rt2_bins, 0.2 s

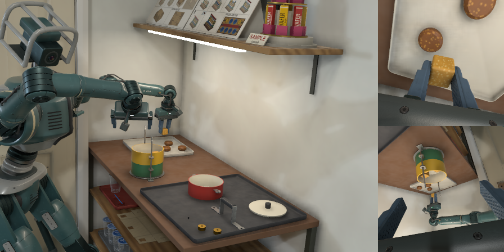R 399 -10 290, -22 68 -70, -95 -30 0, 110. L 322 691 82, -14 14 -98, -69 -73 0, 30. Base. Camera 942 -1549 725, -21 94 -26, 97 23 5

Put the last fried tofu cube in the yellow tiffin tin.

0 128 128 128 128 128 128 0 142 97 142 129 128 127 188 128 128 128
